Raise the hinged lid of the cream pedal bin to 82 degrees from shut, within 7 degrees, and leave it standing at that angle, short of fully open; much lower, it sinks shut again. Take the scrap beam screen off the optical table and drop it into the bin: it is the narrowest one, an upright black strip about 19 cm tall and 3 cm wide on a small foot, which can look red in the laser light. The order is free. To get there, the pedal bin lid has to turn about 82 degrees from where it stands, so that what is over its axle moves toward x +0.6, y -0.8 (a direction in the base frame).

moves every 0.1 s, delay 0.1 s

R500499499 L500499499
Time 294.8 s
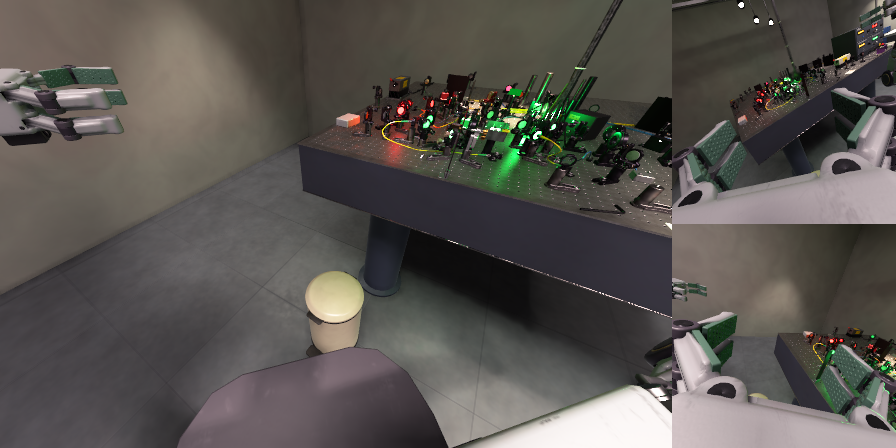C540 R577503311441506581581508558112e636595279 L423523343586508551551507414112e370598253

R500502507
R499507519499499499500
R498513532498498498500
R498518542497498497500
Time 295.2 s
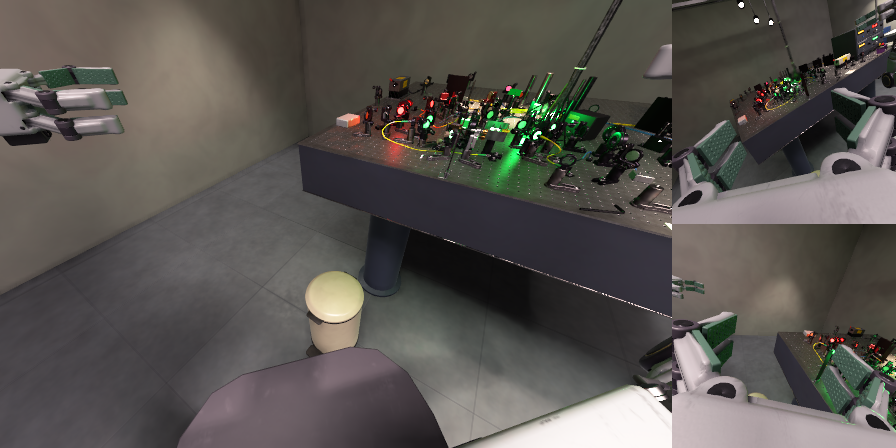C540 R576507319440509580580508559112e635598278 L423523343586508551551507414112e370598253

R496521547497498497500
R495523547497498497500
R493525545497498497500
R491528543497498497500
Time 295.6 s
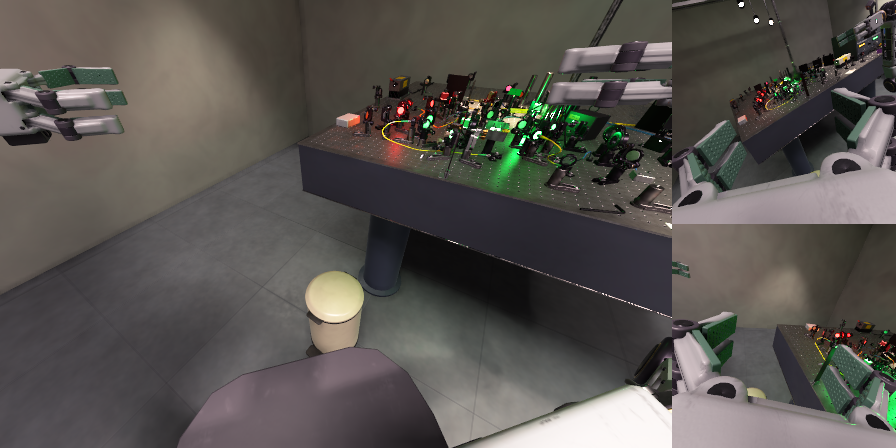C540 R574517340438516577578507562112e632603276 L423523343586508551551507414112e370598253

R489531541496498496500
R487533538496498496500
R485535535497498497500
R483538532497498497500
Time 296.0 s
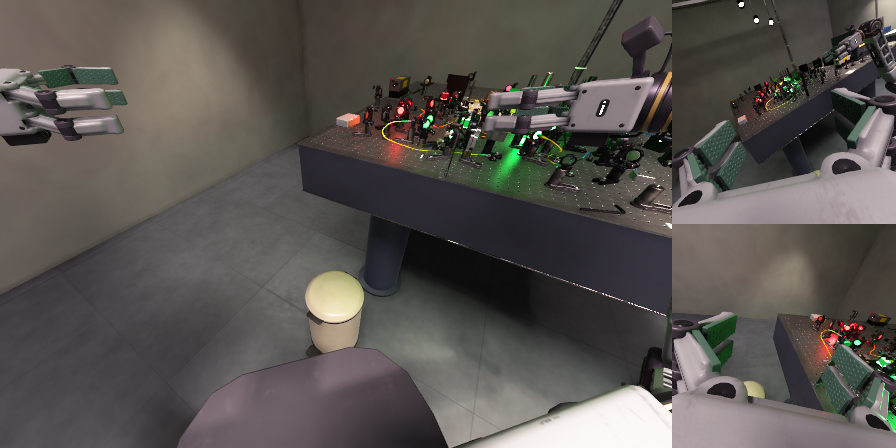C540 R568532358436523573576507564112e632606273 L423523342586508551551507414112e370598253

R481541528497498496500
R479542523497498496500e501502493
R478544519497497496500
R477545515497497497500
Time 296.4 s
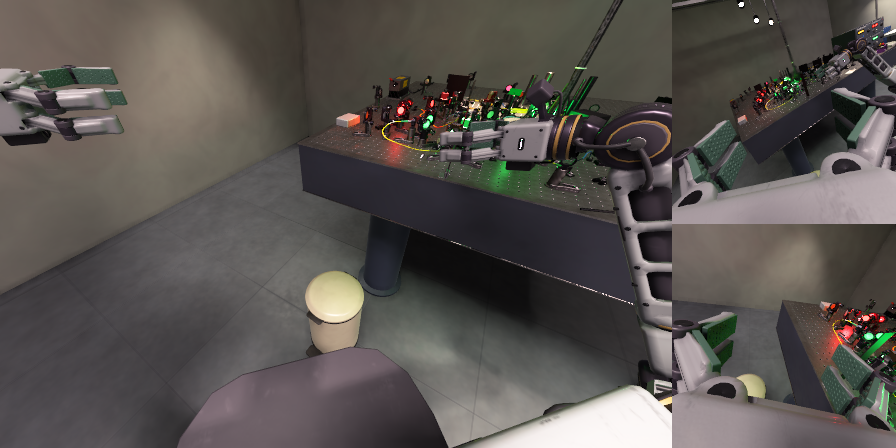C540 R559551369435531570574505567112e632607271 L423523342586508551551507414112e370598253

R476546512497498497500
R475547509497498496500
R475547505497498496500
R475547502497498497500
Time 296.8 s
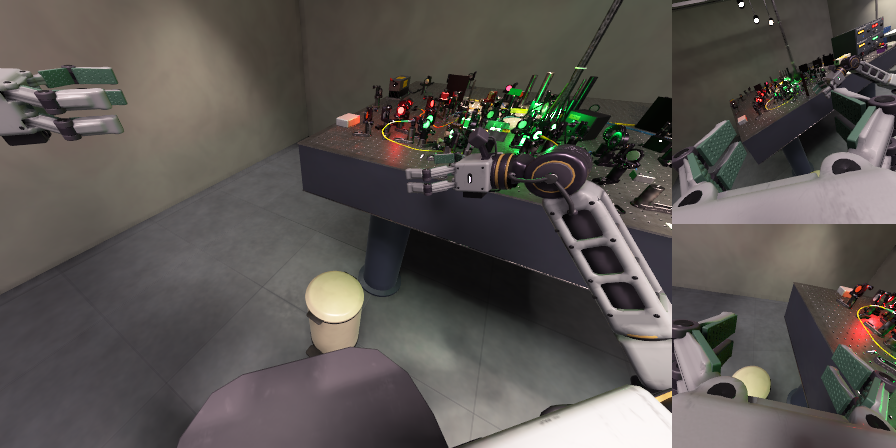C540 R548572374435537566572504569112e631610268 L423523342586508551551507414112e370598253

R475547499497498497500
R475547497498498497500
R475546495498498497500
R475546493497498497500
